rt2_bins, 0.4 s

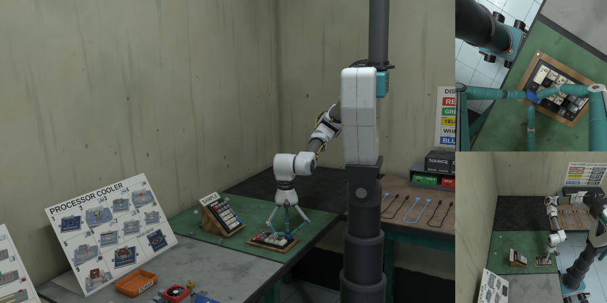R 285 -131 12, -1 0 -100, 98 -20 -1, 23, tips 0 -18 168, 16 9 168, -15 9 168. Base. Camera -156 1266 724, 42 -88 -24, -91 -42 -6

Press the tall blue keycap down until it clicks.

0 130 128 128 128 128 128 226 128 130 128 127 126 128 130 126 128 128 128 128
